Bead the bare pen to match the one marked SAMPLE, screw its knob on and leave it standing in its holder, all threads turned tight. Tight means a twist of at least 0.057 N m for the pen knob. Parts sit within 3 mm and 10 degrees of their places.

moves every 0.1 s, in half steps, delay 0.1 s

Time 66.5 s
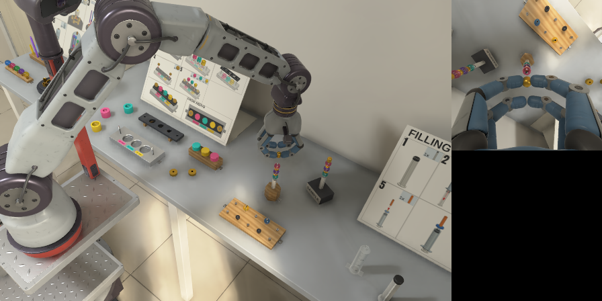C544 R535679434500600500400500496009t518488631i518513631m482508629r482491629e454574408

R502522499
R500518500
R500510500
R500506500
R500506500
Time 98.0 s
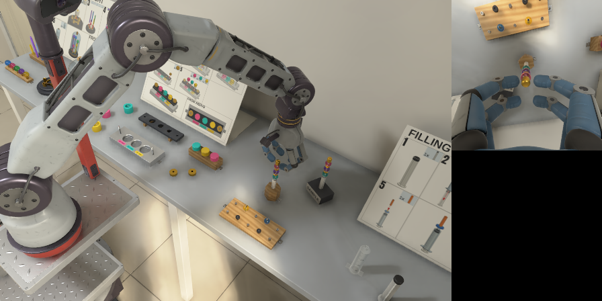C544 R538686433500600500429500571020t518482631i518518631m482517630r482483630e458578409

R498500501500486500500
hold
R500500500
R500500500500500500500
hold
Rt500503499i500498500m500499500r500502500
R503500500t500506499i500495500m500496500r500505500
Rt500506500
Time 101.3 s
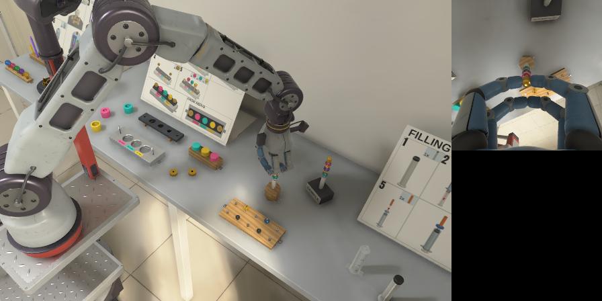C544 R530686428501600500533500405008t518488630i518512631m482507628r482494628e453573406

R499500506500544500500
R499500506500538500500
R499500506500534500500
R500500503500522500500
hold
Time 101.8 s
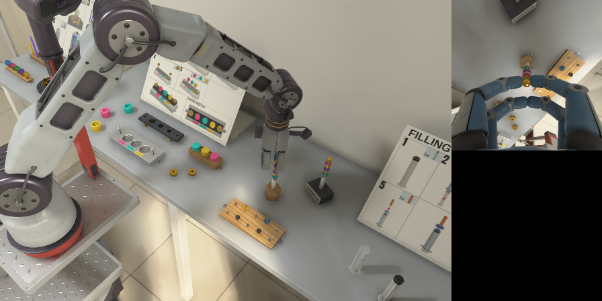C544 R530686430500600500491500400008t518488630i518512631m482507628r482494628e453573407

R500500500500502500500
hold
hold
R500500503500516500500m500498499r500502499
R501500504500530500500i499493496
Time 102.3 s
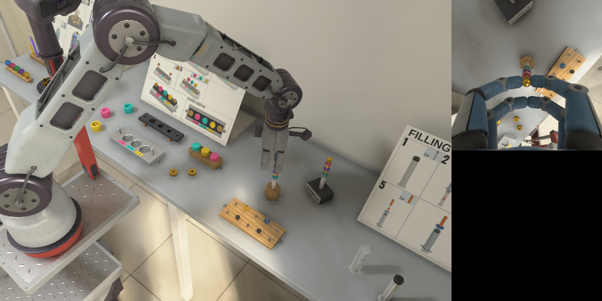C544 R530686430500600500486500401008t518488630i518512631m482507628r482494628e453573407

R502500506500536500500i499493496
R502500506500538500500i499493496
R502500506500538500500
R502500506500534500500
R502500503500522500500
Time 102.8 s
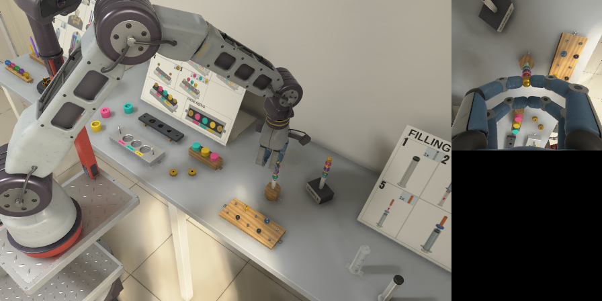C544 R530686431500600500454500411008t518488630i518512630m482507628r482494628e454574408

hold
hold
R501500502500516500500
R502500503500532500500
R504500505500538500500
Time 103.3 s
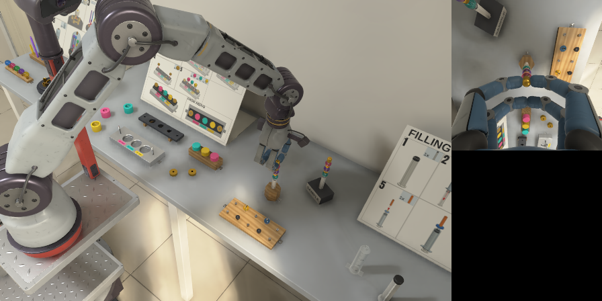C544 R531686432500600500442500419008t518488630i518512630m482507628r482494628e454574408

R504500505500538500500
R504500505500536500500t501504498i499494497m500499499r500501499
R504500505500534500500t501502499i499496498m500501500r500499501
R502500503500522500500i499497499m500502501r500498501
Ri499497499
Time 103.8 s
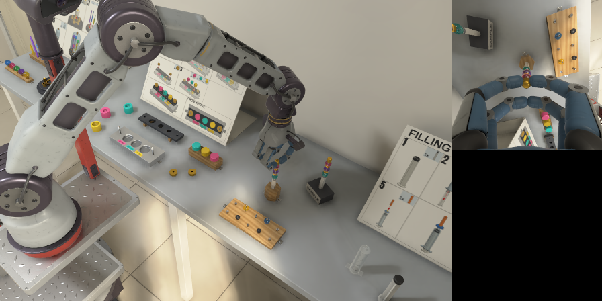C544 R532686433500600500419500442008t519488630i518512630m482508628r482494628e455575409

Ri499496498
Ri499496498
Ri499496498m500499500r500501500
Rt500501500i499498499
Rt500501500i500499500m500500499r500501500
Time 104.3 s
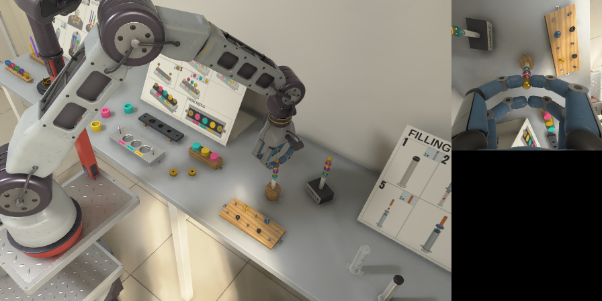C544 R532686433500600500418500443008t519488630i518512630m482509629r482493629e455575409

Rt500499500i500501500m500501500r500499500
Rm500502500r500498500
R497500500500488500500t500498500i500502500
R495500496500468500500m500502500r500497500
R492500493500442500500t500495500i500505500m500505500r500495500
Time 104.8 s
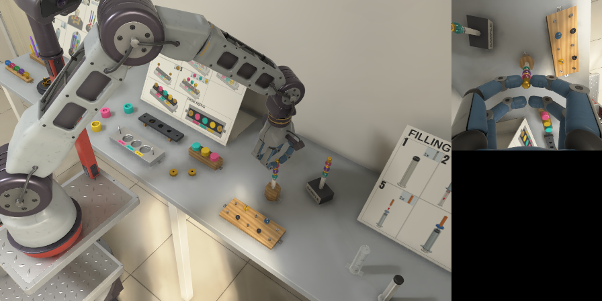C544 R531686433500600500425500434012t519486630i518514631m482510629r482491629e455575409

R491500489500414500500t500495500m500507501r500492501
R493500485500396500500t500497500
R498500484500390500500
R499500486500400500500m500502501r500497501
R499500488500424500500
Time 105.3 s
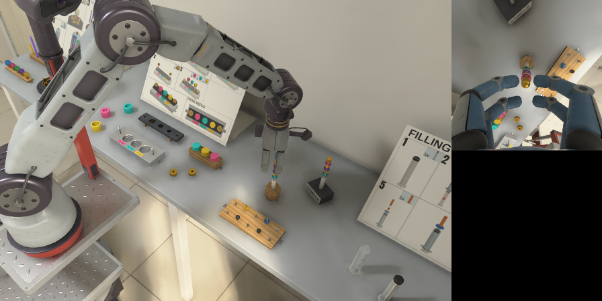C544 R530686430500600500496500400020t519482630i518518631m482517630r482484630e454573407

R501500492500450500500
R502500496500474500500
R500500497500490500500
hold
R500500500
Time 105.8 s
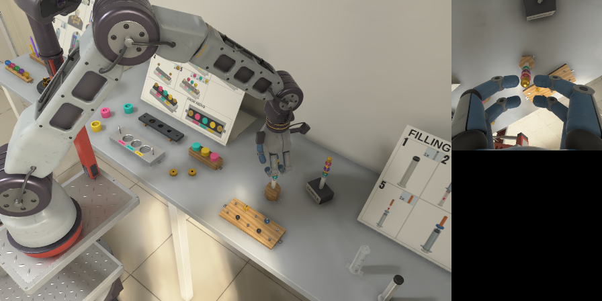C544 R530686428500600500529500404020t519482630i518518631m482517630r482482630e453573406

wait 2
R498500501t499503500i500497500m500497500r500503500
Rt499505500i500495500m500495500r500505500
R498500501500502500500i500495500
R498500501t500504500i500495500m500495500r500505500
Rt500503500i500495500m500495500r500505500
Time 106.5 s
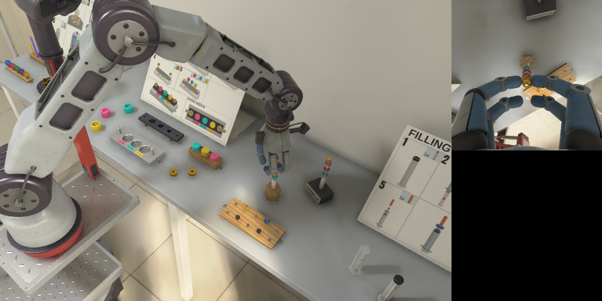C544 R530686428500600500528500404011t518487631i518514631m482513630r482487630e453573406

Rt500498500i500500499m500495500r500505500
Ri500500499m500495500r500505500
Rm500495500r500505500
R500500500500502500500t500501500m500498500r500502500
Rt500509495i500487493m500490493r500510493
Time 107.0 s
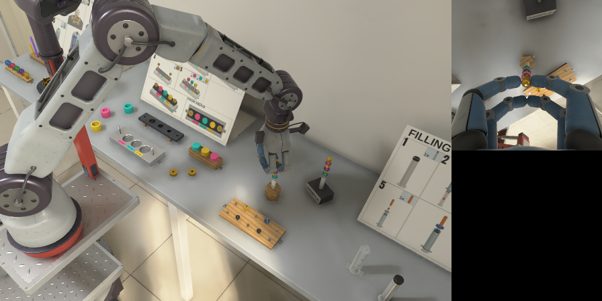C544 R530686428500600500528500404013t518485631i518513631m482507631r482493631e453573406

Rt500517490i500477484m500479483r500521483
R500500500500504500500t500521486i500471477m500473476r500527476
R500500503500516500500
R499500506500532500500t501520486i500471477m500474478r500526478
R499500508500556500500
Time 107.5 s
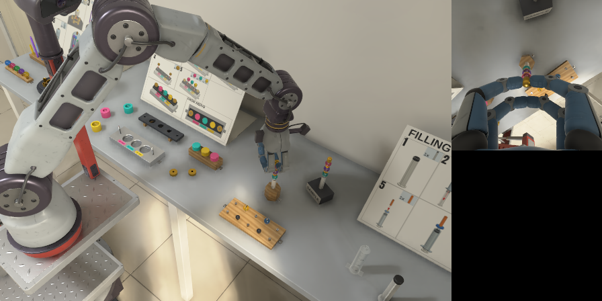C544 R530686429500600500519500402008t517488630i518512630m482505629r482495629e453573406

R501500512500576500500
R503500513500584500500i500470476
R503500513500582500500
R503500510502568499500
R505500509502552499500
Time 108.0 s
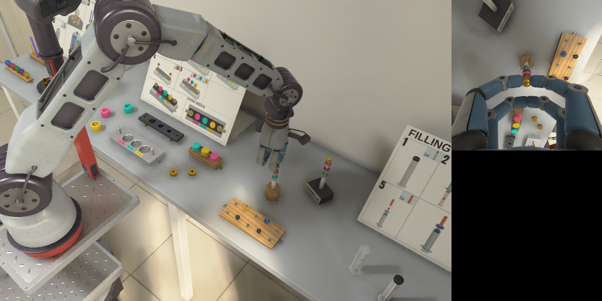C544 R530686432500600500448500415007t519489630i518512630m482505629r482495629e454574408

R505500506500544500500
R504500505500540500500
R505500504500538500500
R505500504500536500500
R502500503502522499500
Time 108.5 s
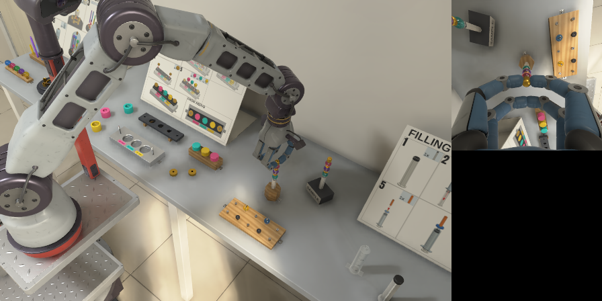C544 R532686433500600499422499437007t519489630i518512630m482505629r482495629e455575409

R501500502502508499500
R500500500
hold
Rt499515489i501476483m500479484r500521484
Rt500505497i500491496m500492496r500508496
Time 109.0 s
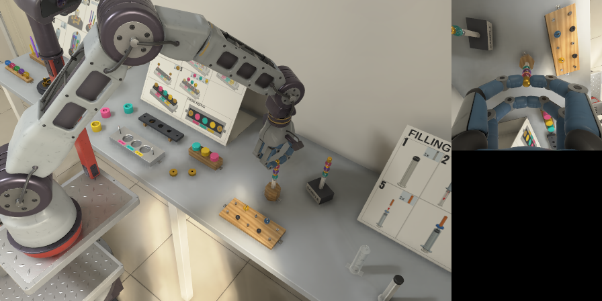C544 R532686433500600500418500443007t519489630i518512630m482505629r482495629e455575409

Rt500499500i500499500m500499500r500501500
Ri500501500m500501500r500499500
hold
R500502500500498500500t500499500i500501500m500500499r500500499
R500500500t500497499i500503499m500502499r500498499
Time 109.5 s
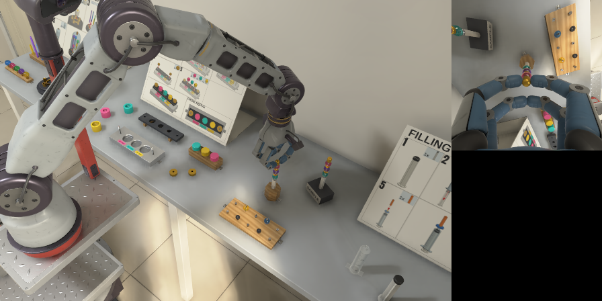C544 R532686433500600500418500443011t519487631i518513631m482507630r482493630e455575409

R500492500500500500500t500493500i500507499m500508500r500492500
R500482500500502500500t499490500i500510500m500513501r500487501
R497470500t499489501i500511500m500515501r500485501
R494458499t499490501i500511501m500515501r500485501
R488444497t500494500i500507500
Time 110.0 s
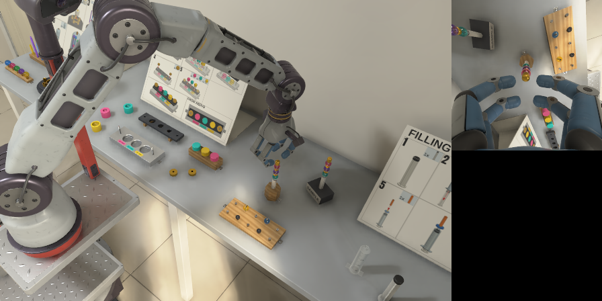C544 R531681433500600500418500443033t518475631i518524630m482520630r482480630e453573408

R477436493t500498499i500503500
R460434488t500500499
R448442485
R445454484
R449466486
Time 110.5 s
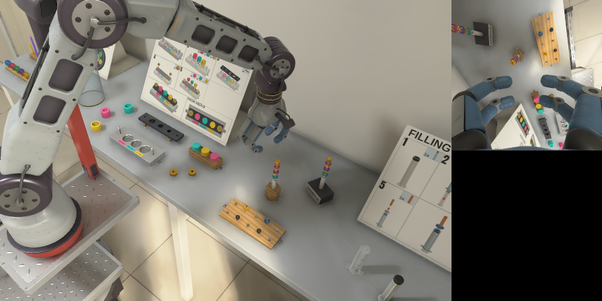C544 R520664430501600500418501443041t518472630i518529631m482528631r482472631e438562404

R460478488
R474488492
R486496495
hold
hold
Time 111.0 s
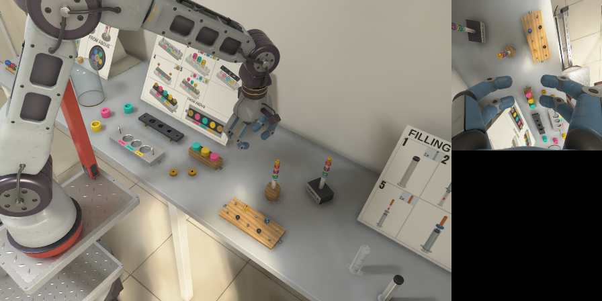C544 R514661428500600500418500443041t518472630i518529631m482528631r482472631e432559402

hold
hold
hold
hold
hold
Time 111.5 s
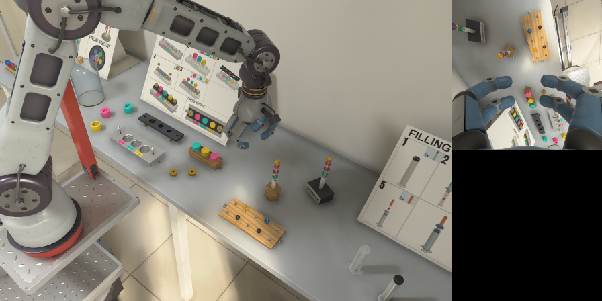C544 R514661428500600500418500443041t518472630i518529631m482528631r482472631e432559402

hold
hold
hold
hold
hold
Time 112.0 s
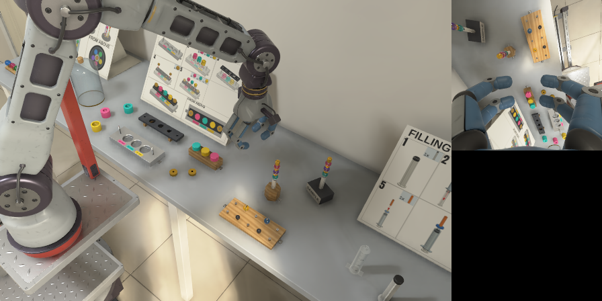C544 R514661428500600500418500443041t518472630i518529631m482528631r482472631e433559402

done
